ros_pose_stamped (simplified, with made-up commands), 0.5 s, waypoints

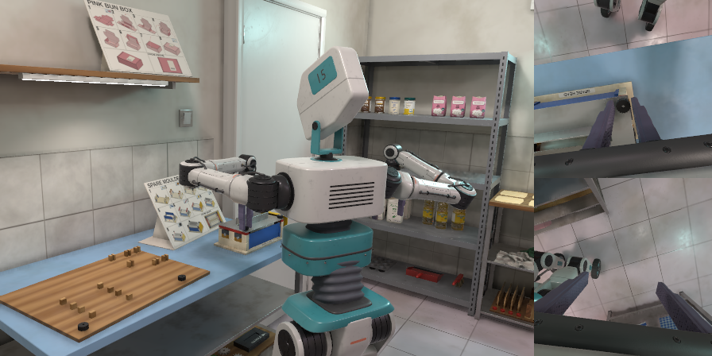R 220 -439 172, 0 0 -100, 0 -100 0, 128. L 473 83 115, 0 0 -100, -41 91 0, 32. Base. Camera -1027 819 635, 86 -47 -19, -48 -88 3
right_pose: {position: {x: 0.2200, y: -0.4389, z: 0.1718}, orientation: {x: 1.000, y: -0.001, z: -0.002, w: 0.000}}
right_gripper: {position: 0.1280}
left_pose: {position: {x: 0.4732, y: 0.0827, z: 0.1154}, orientation: {x: 0.210, y: -0.978, z: 0.002, w: 0.000}}
left_gripper: {position: 0.0321}
base: {forward: 0.0000, left: 0.0000, turn_left: 0.000}

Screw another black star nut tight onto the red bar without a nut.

right_pose: {position: {x: 0.2200, y: -0.4389, z: 0.1718}, orientation: {x: 1.000, y: -0.001, z: -0.001, w: 0.000}}
left_pose: {position: {x: 0.4733, y: 0.0827, z: 0.1154}, orientation: {x: 0.695, y: -0.719, z: -0.001, w: -0.001}}
base: {forward: 0.0003, left: -0.0001, turn_left: 0.000}
